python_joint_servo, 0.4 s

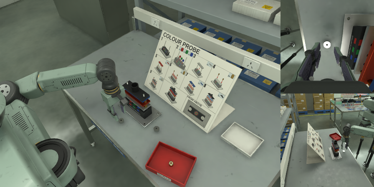R joints -93 102 77 128 72 92 55, 552 164 70, 0 0 -100, 100 -2 0, 38. Torso joints 588. Base. Camera 267 -413 820, 41 56 -72, 73 -67 -11
arm.servo_j([-1.619, 1.786, 1.349, 2.228, 1.265, 1.608, 0.953])
arm.gripper.move(0.038)
torso.move(0.588)
base.move(0.000, 0.000, 0.000)

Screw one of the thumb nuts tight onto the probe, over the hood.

arm.servo_j([-1.619, 1.779, 1.362, 2.235, 1.279, 1.599, 0.947])
